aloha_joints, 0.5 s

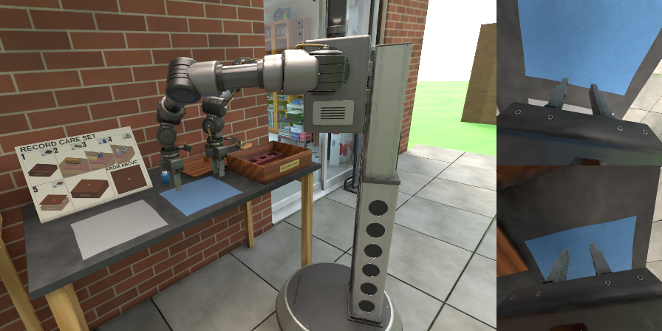R joints 93 -12 -124 73 -58 12 -60, 514 40 66, 0 0 -100, -85 53 0, 40. L joints 93 14 -126 67 -58 16 25, 623 208 67, 0 0 -100, -85 53 0, 40. Torso joints 777. Base. Camera 20 1022 491, 32 -88 -35, -95 -32 -7
[1.618, 0.236, -2.206, 1.162, -1.004, 0.276, 0.429, 0.37, 1.628, -0.216, -2.159, 1.280, -1.004, 0.216, -1.039, 0.36, 0.777, 0.000, 0.000, 0.000]

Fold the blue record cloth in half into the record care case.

[1.564, 0.217, -2.220, 1.104, -0.971, 0.267, 0.411, 0.37, 1.559, -0.226, -2.161, 1.216, -1.008, 0.182, -1.085, 0.36, 0.775, 0.000, 0.000, 0.000]
